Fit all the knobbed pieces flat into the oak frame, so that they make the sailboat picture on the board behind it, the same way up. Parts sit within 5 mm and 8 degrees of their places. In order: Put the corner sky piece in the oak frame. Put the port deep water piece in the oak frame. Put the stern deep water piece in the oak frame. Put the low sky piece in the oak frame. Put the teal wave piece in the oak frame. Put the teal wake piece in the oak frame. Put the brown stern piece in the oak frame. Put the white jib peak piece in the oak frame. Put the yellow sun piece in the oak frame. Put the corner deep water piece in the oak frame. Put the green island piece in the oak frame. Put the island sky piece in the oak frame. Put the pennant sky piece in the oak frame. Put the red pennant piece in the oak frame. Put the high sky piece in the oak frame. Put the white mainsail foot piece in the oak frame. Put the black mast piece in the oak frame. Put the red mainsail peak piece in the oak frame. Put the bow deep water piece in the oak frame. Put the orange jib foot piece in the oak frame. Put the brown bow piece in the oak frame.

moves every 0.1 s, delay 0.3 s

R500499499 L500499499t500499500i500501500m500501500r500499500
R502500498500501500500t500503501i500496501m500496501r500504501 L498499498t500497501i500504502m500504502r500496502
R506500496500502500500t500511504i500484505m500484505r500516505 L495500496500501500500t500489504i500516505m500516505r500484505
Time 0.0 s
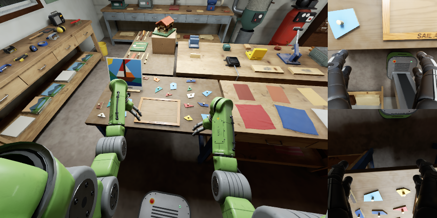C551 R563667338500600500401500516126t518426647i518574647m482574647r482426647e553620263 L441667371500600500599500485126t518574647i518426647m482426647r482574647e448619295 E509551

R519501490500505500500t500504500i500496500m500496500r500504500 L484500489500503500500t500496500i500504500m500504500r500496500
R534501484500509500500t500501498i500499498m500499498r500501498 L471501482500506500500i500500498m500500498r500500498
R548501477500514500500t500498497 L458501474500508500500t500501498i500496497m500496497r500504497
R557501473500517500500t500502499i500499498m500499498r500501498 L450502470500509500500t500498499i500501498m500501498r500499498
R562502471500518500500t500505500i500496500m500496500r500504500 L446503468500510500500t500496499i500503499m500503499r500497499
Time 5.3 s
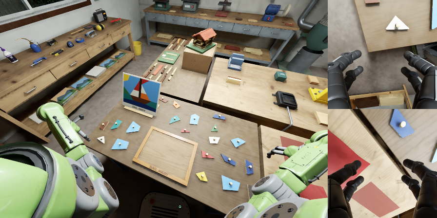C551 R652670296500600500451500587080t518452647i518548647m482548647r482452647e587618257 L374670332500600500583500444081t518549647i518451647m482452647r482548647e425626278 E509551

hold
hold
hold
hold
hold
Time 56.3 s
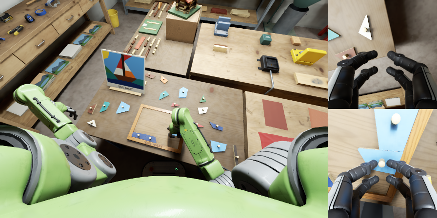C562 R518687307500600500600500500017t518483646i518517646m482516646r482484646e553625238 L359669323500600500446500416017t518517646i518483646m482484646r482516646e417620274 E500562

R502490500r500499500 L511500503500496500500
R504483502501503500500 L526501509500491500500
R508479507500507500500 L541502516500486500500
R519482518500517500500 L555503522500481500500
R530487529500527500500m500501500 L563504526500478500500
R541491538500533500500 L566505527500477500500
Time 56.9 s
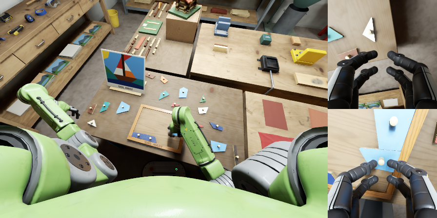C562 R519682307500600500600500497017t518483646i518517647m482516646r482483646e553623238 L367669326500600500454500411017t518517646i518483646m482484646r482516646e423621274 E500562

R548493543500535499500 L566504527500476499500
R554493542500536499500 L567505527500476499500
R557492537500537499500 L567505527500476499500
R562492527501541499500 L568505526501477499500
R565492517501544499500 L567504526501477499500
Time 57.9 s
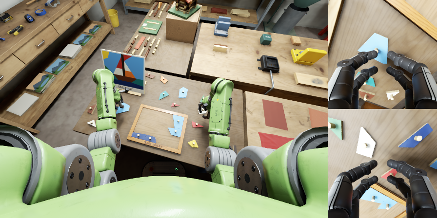C562 R570673336499600500528500404017t518483646i518517647m482517646r482483646e553623263 L434674354499600500535500406017t518517646i518483646m482484646r482516646e446618279 E500562

R569496480500527499500 L569504528500476499500
R568496479500528499500 L569503528501476499500
R568496479499528499500 L568504528501477499500
R563496480499525499500 L562505526501479499500
R553496483500521499500 L553506522501482499500
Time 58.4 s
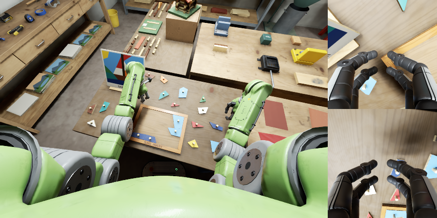C562 R607670329499600501476500403017t518483646i518517647m482517646r482483646e565620267 L469677369499600499571500429017t518517646i518483646m482484646r482516646e459611295 E500562

R534497489500514498500 L534505514502488499500
R517497494500507498500 L517503507502494499500
R504497496 L504502502
R499498497500501499500
R498499499
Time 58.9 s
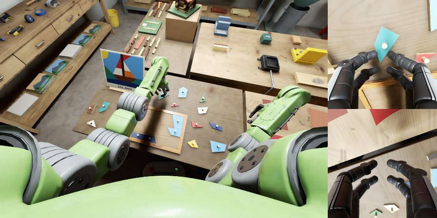C562 R632669321499600500443500418017t518483646i518517647m482517646r482483646e575617269 L495680379499600499589500454017t518517646i518483646m482484646r482516646e470602308 E500562

L499499499500500500500
L500499499
hold
hold
hold
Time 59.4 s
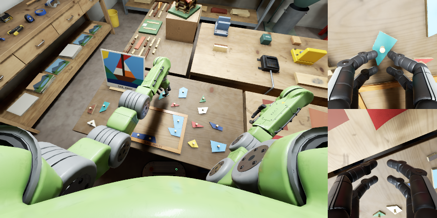C562 R634668321500600500442500419017t518483646i518517647m482517646r482483646e576618270 L496681380500600500589500454017t518517646i518483646m482484646r482516646e471601309 E500562

R497498498
R497498499 L497499498
R497498499
L498499499
R499499499
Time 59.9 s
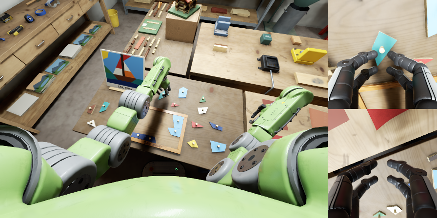C562 R634668320500600500442500419017t518483646i518517647m482517646r482483646e576618270 L496681380500600500589500454017t518517646i518483646m482484646r482516646e471601308 E500562

hold
L499502498
L498509497
L497515497
L498517498
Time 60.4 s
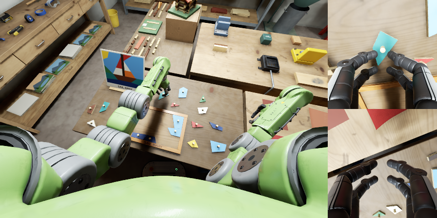C562 R633668320500600500442500419017t518483646i518517647m482517646r482483646e576618270 L496681380500600500589500454017t518517646i518483646m482484646r482516646e471602308 E500562

L499514499t500498500i500503500m500502500r500498500
L499510498i500504499m500504499r500496499
L499505498t500500501i500500501m500500501r500500501e500505500
Lt500499500i500501500m500501500r500499500
Lt500495498i500506498m500506498r500494498
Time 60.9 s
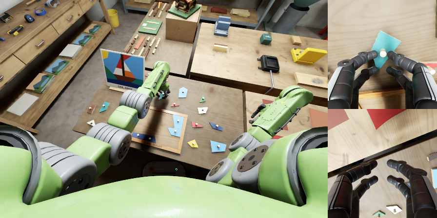C562 R633668320500600500442500419017t518483646i518517647m482517646r482483646e576618270 L495688379500600499589500454014t518515646i518485646m482485646r482515646e471603310 E500562

L499498499t500499500i500501500m500501500r500499500
Lt500497499i500505498m500505498r500495498
Lt500496499i500506498m500504499r500496499
Lm500505498r500495498
hold
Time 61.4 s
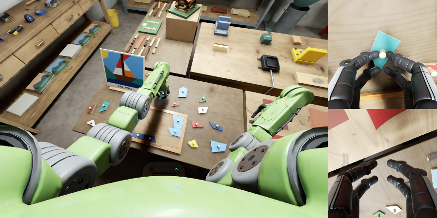C562 R633667320500600500442500419017t518483646i518517647m482517646r482483646e576617270 L495688380500600500589500454011t518514646i518487646m482488645r482512645e471604309 E500562

Lt500496499
hold
Li500506498
L499497499
L499491499
L499483497
L499474493500501500500
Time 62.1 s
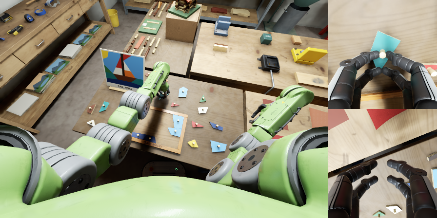C562 R633667320500600500442500419017t518483646i518517647m482517646r482483646e576617270 L495688379500600500589500454009t518513646i518488646m482492644r482508644e471604309 E500562

L501472483500505500500
L504478467500511500500
L506489450500517500500
L508496438499521500500
L509500432499523500500e491521446
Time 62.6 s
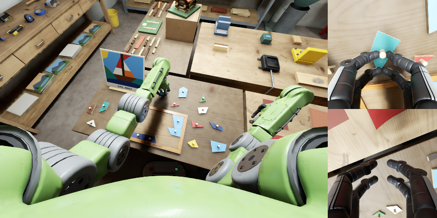C562 R633667320500600500442500419017t518483646i518517647m482517646r482483646e576617270 L496678375500600500587500450009t518513646i518488646m482492644r482508644e469605300 E500562

L509501430498524501500e489520447
Re500500501 L509501430498524501500e487514449
L510501431498524500500
L511501431498524500500
L511501430498524500500
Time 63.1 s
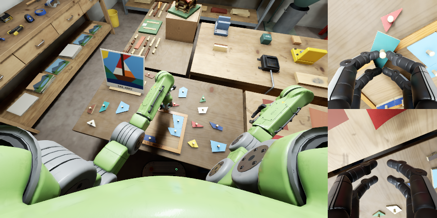C562 R633668321500600500442500419017t518483646i518517647m482517646r482483646e576617270 L501676343500600501561501421009t518513646i518488646m482493644r482508644e463616272 E500562

L511502433499523500500t500495498i500506499m500502500r500498500
L509504440499521500500
L507505453498517500500
L504505470498511500500
L503505485499506500500
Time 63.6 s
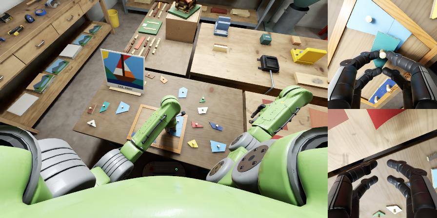C562 R633668321500600500442500419017t518483646i518517647m482517646r482483646e576618271 L506677309500600501524501403009t518512646i518488646m482493644r482507644e453618250 E500562

L501503493499502500500
hold
hold
hold
L498506499
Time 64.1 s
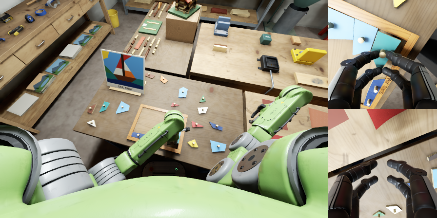C562 R633668321500600500442500419017t518483646i518517647m482517646r482483646e576618271 L509679298499600500510500401009t518512646i518488647m482493644r482507644e450618247 E500562

L498512499
L498516499
L499515499
L500511499
L501506500
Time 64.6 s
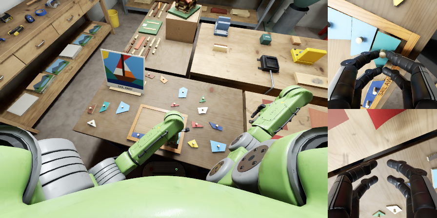C562 R633668321500600500442500419017t518483646i518517647m482517646r482483646e576618271 L508682298499600500510500401009t518512646i518488647m482493644r482507644e450619247 E500562

L500503500
L500502499
L501501499
hold
hold
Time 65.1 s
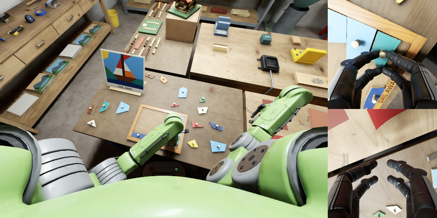C562 R633668321500600500442500419017t518483646i518517647m482517646r482483646e576618271 L509687298499600500510500401009t518512646i518488647m482493644r482507644e451621248 E500562

Li500507497
hold
L499500499
hold
L499500499
hold
L500501500
hold
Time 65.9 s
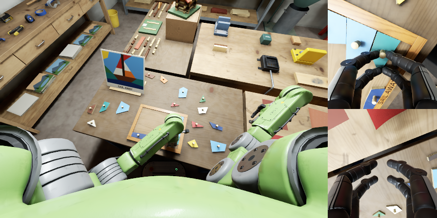C562 R633668321500600500442500419017t518483646i518517647m482517646r482483646e576618271 L509687298500600500510500401008t518512646i518488646m482493644r482507644e451621248 E500562

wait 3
L500500500t500496499i500505499
Lt500499500i500502500m500501500r500499500
Lt500501500i500499500m500499500r500501500
Lt500501500m500498500r500502500
Lt500502500i500498500m500498500r500502500
Lt500502500i500497500m500497500r500503500
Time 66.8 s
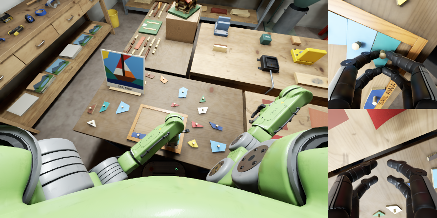C562 R633668321500600500442500419017t518483646i518517647m482517646r482483646e576618271 L510688298500600500510500401011t518514647i518487646m482492644r482508644e451621248 E500562

hold
Lm500495501r500505501
Lt500501500i500499500m500495502r500505502
Li500499500m500495502r500505502
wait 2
L499495499m500499500r500501500
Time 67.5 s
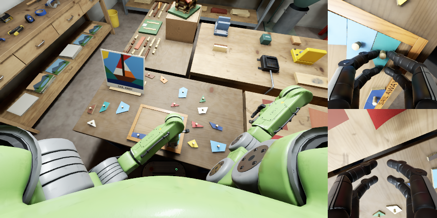C562 R633668321500600500442500419017t518483646i518517647m482517646r482483646e576618271 L510688298500600500510500401016t518516647i518484646m482486646r482514646e451621248 E500562

L498490499m500499500r500501500
L496483501500502500500e499499499
L490479505500506500500
L476483513500514500500
L463489522500521500500
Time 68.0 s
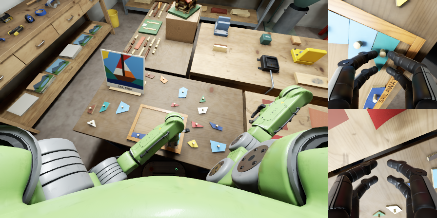C562 R633668321500600500442500419017t518483646i518517647m482517646r482483646e576618271 L509683299500600500509500400017t518517647i518483646m482484647r482516647e451620248 E500562

L451496528500528501500
L444499533500533501500
L442500536500535501500
L442500538501535501500
L444500537501535501500
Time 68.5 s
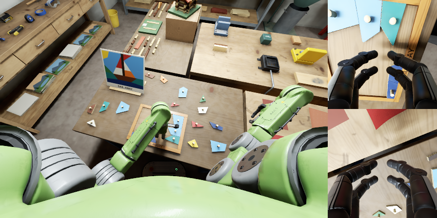C562 R633668321500600500442500419017t518483646i518517647m482517646r482483646e576618271 L490678311500600500469500405017t518517647i518483646m482483647r482517647e449620246 E500562

L445500537501535501500
L445500537501536501500
L445500537501536501500
Re500499500 L445500535501535501500e494508535
L445499534501535501500
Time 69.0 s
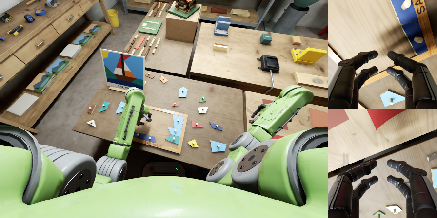C562 R633668321500600500442500419017t518483646i518517647m482517646r482483646e576618271 L461678330501600500419501442017t518517647i518483646m482483647r482517647e450624255 E500562

L445499532501535501500
L444499530501535501500
L443500527501535501500
L443499525501535501500
L442499522501536501500
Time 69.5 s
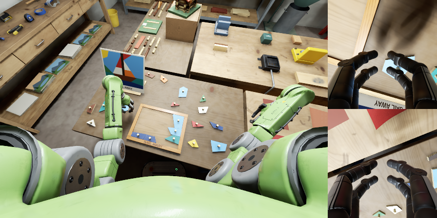C562 R634667321500600500442500419017t518483646i518517647m482517646r482483646e576616270 L433677348501600500400501501017t518517647i518483646m482483647r482517647e445625272 E500562

L442499519501535501500
L447501516501531501500
L455502513501526502500
L470504508501518501500
L484503504501510501500
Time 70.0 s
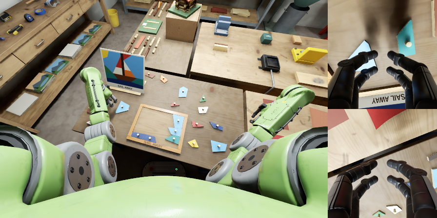C562 R634667321500600500442500419017t518483646i518517647m482517646r482483646e576617270 L404678359501600499419502559017t518517647i518483646m482483647r482517647e432622288 E500562

L494502501
hold
hold
hold
hold
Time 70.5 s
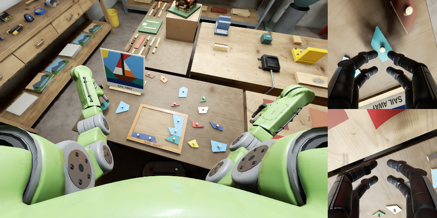C562 R634667321500600500442500419017t518483646i518517647m482517646r482483646e576617270 L395679361500600500431500572017t518517647i518483646m482483647r482517647e428620292 E500562

hold
hold
hold
L501499499
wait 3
L499507499
